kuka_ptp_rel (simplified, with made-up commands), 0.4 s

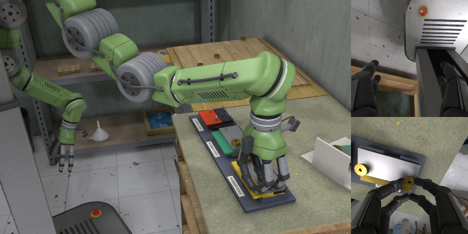R joints 66 36 13 59 127 139 152, 303 -703 923, 0 0 -100, -2 -100 0, 18, tips 18 -17 146, 18 17 146, -18 6 143, -18 -7 143. L joints -6 -21 -10 79 157 86 -111, 59 189 552, -42 0 -91, 0 -100 0, 126, tips 18 74 147, 18 -74 147, -18 -74 147, -18 74 147. Torso joints 744. Base. Camera -166 -1153 1465, 44 74 -50, 85 -53 -5

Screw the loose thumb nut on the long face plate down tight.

R: PTP_REL {A1 -0.08, A2 -0.55, A3 -0.02, A4 1.16, A5 -0.73, A6 0.99, A7 5.73}
R: GRIP(3.0)
